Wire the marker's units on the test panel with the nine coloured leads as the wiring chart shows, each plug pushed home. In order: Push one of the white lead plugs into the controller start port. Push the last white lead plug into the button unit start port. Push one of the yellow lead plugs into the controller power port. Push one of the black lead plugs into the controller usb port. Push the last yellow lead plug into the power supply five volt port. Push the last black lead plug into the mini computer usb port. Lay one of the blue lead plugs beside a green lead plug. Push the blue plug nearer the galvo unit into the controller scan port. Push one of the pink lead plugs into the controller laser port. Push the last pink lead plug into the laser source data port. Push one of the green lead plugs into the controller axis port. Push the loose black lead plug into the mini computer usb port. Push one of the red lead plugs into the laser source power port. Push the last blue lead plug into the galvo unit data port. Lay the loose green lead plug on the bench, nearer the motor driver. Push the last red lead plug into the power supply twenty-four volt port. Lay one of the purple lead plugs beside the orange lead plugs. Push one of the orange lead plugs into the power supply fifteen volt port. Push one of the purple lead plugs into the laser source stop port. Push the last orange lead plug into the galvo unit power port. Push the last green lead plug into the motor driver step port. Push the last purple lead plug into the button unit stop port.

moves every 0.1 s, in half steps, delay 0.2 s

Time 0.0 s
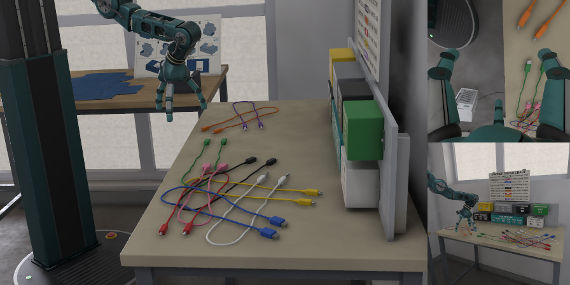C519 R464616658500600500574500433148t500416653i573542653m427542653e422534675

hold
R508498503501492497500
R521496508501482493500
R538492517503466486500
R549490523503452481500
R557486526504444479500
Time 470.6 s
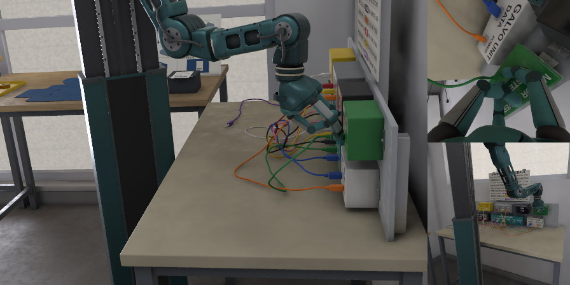C519 R556600526560579487579439493023t500530606i514508650m487507649e480548566

hold
R506498499t500500501
R498498501
R498498501
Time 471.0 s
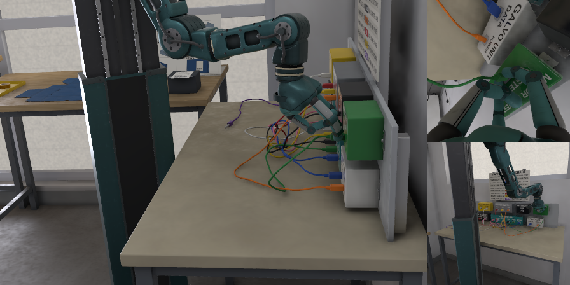C519 R556600526560579487579439493024t500530605i514508650m487507649e479548566

R498498501
hold
hold
Rt500499498i499500497m500500498
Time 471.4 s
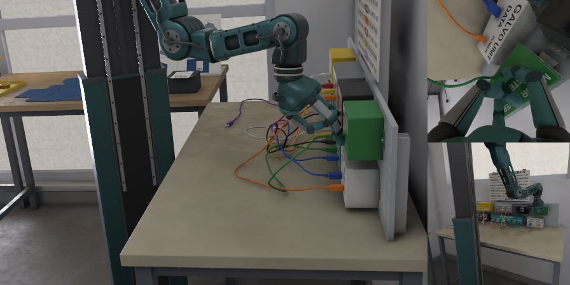C519 R556600526560579487579439493024t500530606i514508650m487507649e479549566

Rt500499499i509505498m491505498
Rm491505498
Ri509505498m491505498
Rt500501501i506504502m494504502
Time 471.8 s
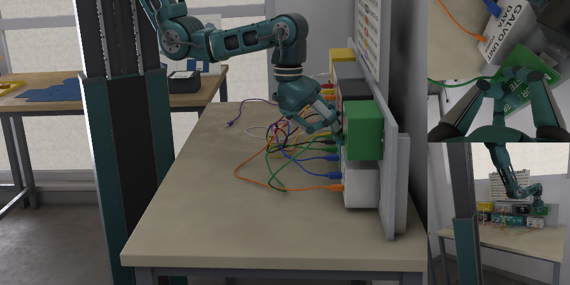C519 R556600526560579487579439493030t500529605i518510648m483510648e479549566

Ri502501504m498501504
Ri498499504m502499504
Rm502499503
Ri498499501m502499502
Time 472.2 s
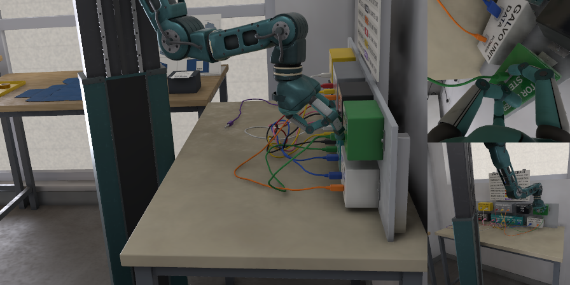C519 R556600526560579487579439493041t500530606i525514650m475514649e479549566

hold
hold
R484486503499500498500
R462470508499502494500
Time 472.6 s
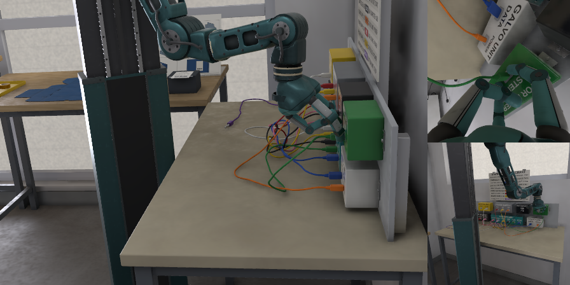C519 R556600526560579487579439493038t500530606i522513652m478513653e479549566

R430470525499512483500
R406476544499524477500
R397486564498540475500
R406492575499550477500
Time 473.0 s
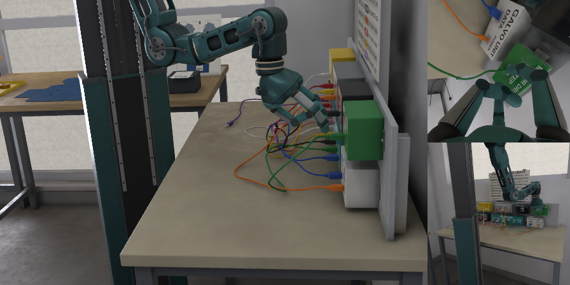C519 R543594530566572481571431487038t500530606i522513652m478513653e463555575

R424500578499552483500
R442504573499546487500
R457506568499540494500
R466508564500536496500
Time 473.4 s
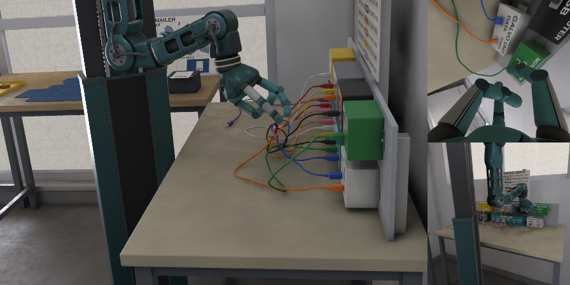C519 R526593545564563456553423465038t500530606i522513652m478513653e439557589

R475508563501534497500
R477510564502534499500
R481510567503534501500
R481510569503534501500
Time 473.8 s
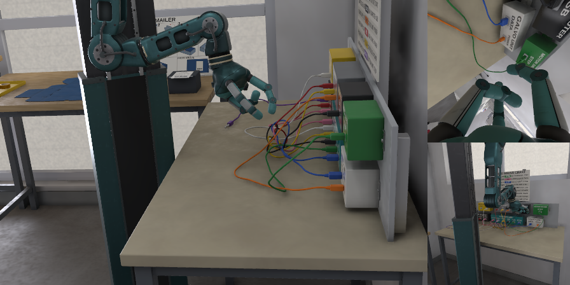C519 R519594558552562441541422453038t500530606i522513652m478513653e432556587

R482510571503536501500
R479512572503538501500
R480514576503540501500
R481514582505542502500
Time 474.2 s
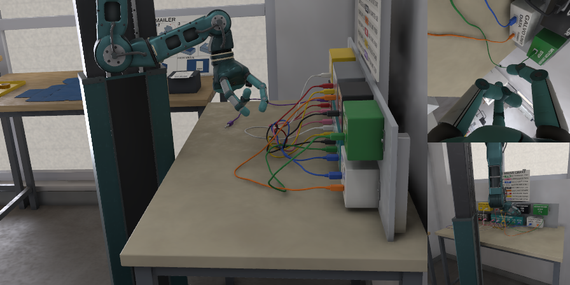C519 R514597573535563430528422444038t500530606i522513652m478513653e437557583

R487514592507546501500
R497518599510550502500
R511522608512554502500
R523524616516558502500
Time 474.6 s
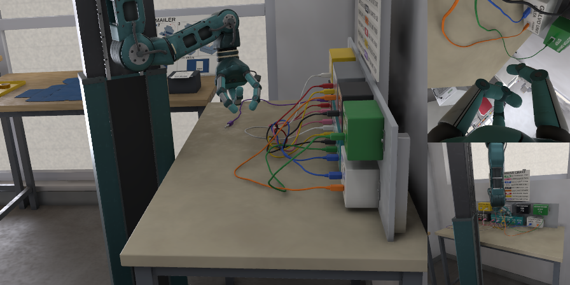C519 R510600591510565425508424435038t500530606i522513652m478513653e450557589

R529524618519558498500
R529524614518556497500
R523520590516544496500
R516512563511532495500
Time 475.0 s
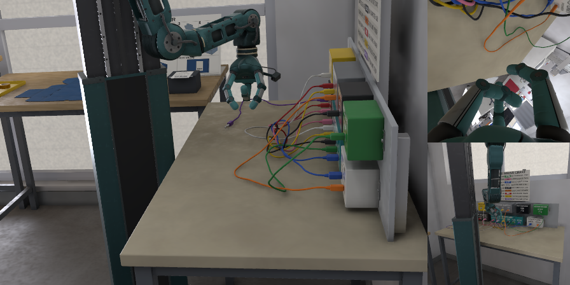C519 R515605616481573434480431430038t500530606i522513652m478513653e469553603

R507506532507518497500
hold
hold
hold
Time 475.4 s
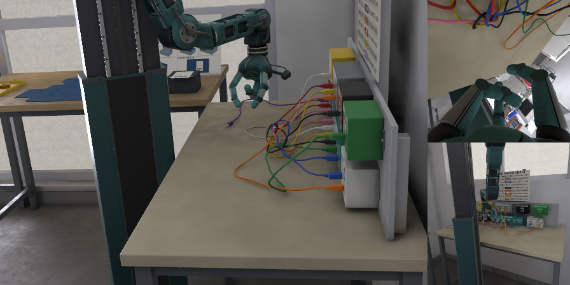C519 R516607625473576441468435431038t500530606i522513652m478513653e474550607

hold
hold
B497500496
B488500485
